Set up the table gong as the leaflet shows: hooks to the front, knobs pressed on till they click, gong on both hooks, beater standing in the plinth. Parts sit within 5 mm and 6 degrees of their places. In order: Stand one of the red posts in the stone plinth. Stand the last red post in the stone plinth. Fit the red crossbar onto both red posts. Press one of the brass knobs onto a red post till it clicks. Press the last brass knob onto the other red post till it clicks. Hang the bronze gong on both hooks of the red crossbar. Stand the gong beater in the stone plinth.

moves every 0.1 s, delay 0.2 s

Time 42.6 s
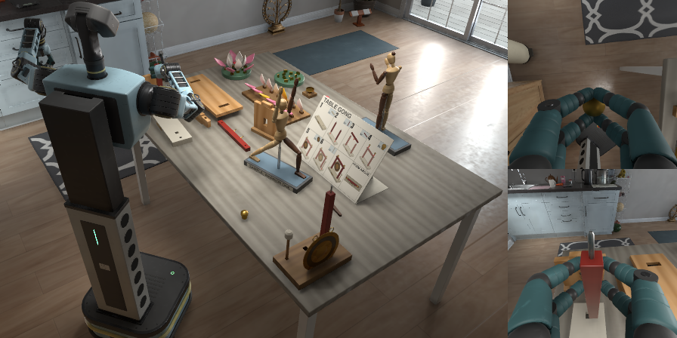C538 R385751763455541579587500549017t519483630i519516630m481516630r481483630e438734648 L251746757492599513586500550000t519508629i519495630m481496629r481508630e270711677

R500504497
R501505497
R501506498
R501507498
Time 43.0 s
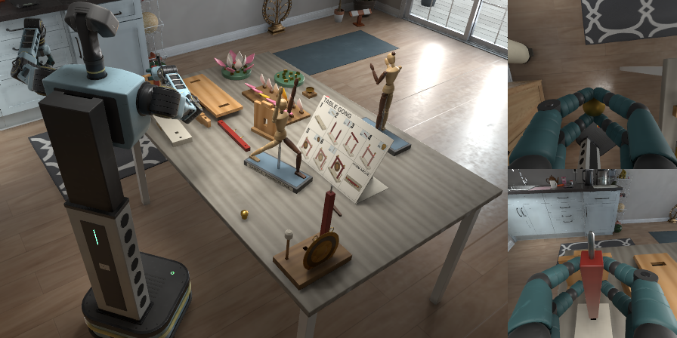C538 R382753762454540580587501549017t519483630i519516630m481516630r481483630e437735647 L251746757492599513586500550000t519508629i519495630m481496629r481508630e270711677

R501505498
hold
hold
hold
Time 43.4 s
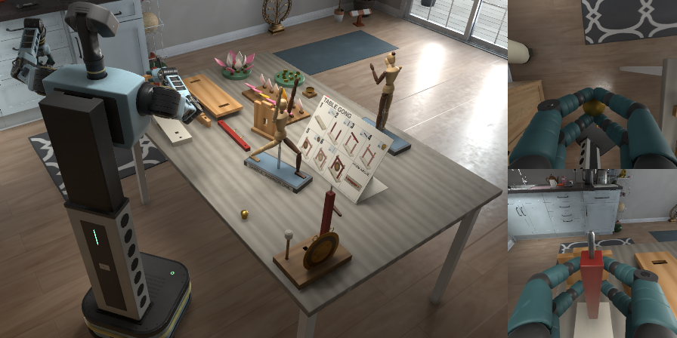C538 R382755762454540580587501549017t519483630i519516630m481516630r481483630e437736647 L251746757492599513586500550000t519508629i519495630m481496629r481508630e270711677

R501502498
R500506498
R500509498
R500508498t500520491i500466479m500466479r500533481
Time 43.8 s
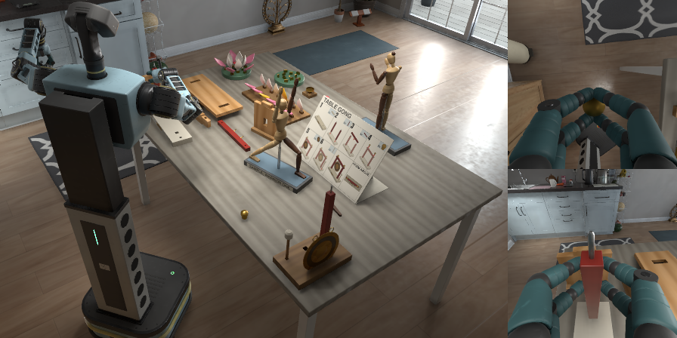C538 R382756762454540579587501549017t519483630i519516630m481516630r481483630e437736647 L251746757492599513586500550000t519508629i519495630m481496629r481508630e270711677

R501505498t500507498i500487495m500487495r500512496
Rt500499500i500501500m500501500r500499500
Rt500497500i500503500m500503500r500497500
Rt500495500i500505500m500505500r500496500
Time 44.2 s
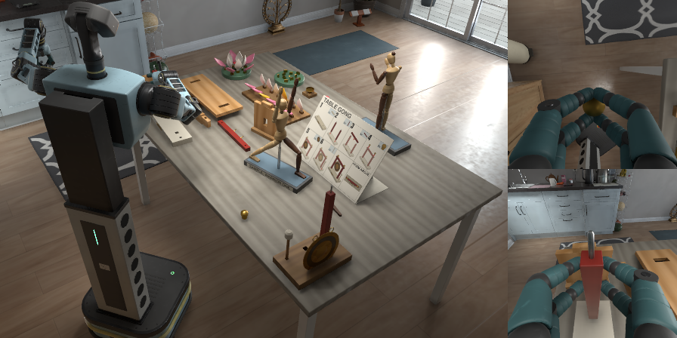C538 R382759762454540580587501550018t519482630i519517631m481517631r481482631e436736646 L251745757492599513586500550000t519508629i519495630m481496629r481508630e270711677

Rt500488500i500512500m500512500r500488500
Rt500490500
Rt500494500i500507500m500507500r500493500
hold
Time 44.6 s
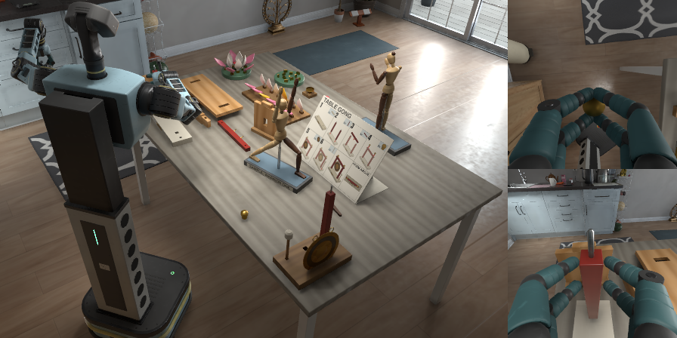C538 R382759762454540579587501550036t519473631i519525631m481525631r481475631e436736646 L251746758492599513586500550000t519508629i519495630m481496629r481508630e270711677

hold
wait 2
R506494488
R513489477t500495500i500506500m500505500r500495500
R524485465498502499500e527520475
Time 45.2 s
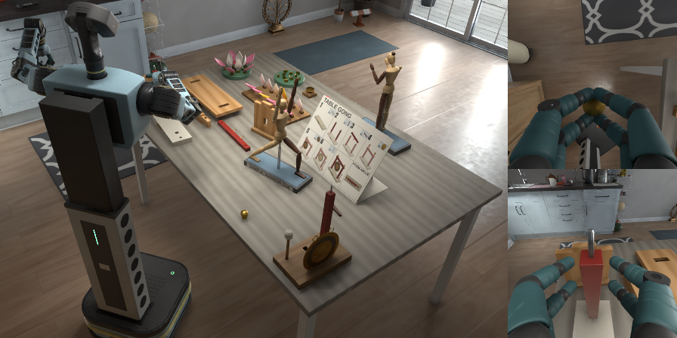C538 R382759762454540580587501549043t519470631i519530631m481530631r481470631e436736646 L251746757492599513586500550000t519508629i519495630m481496629r481508630e270711677

R533484459496503499500e531520471
R543488458493507498500i500502500
R550494461491509497500
R553498463489511496500r500499500
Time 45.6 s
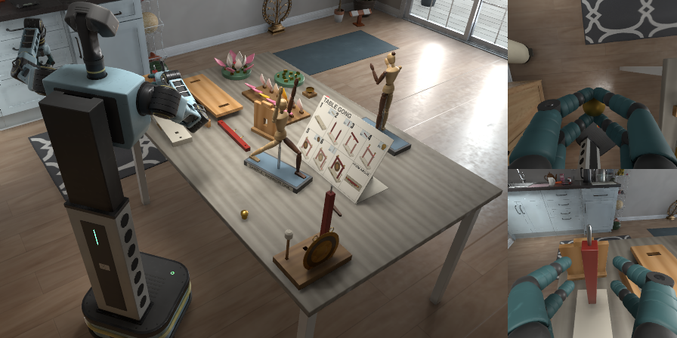C538 R389755752456542580588501548053t519465631i519534631m481534631r481466631e445743639 L251746757492599513586500550000t519508629i519495630m481496629r481508630e270711677

R555500465488512496500
R556500465487512496500
R555500464487512496500e526497478
R555500464487512496500e524496479
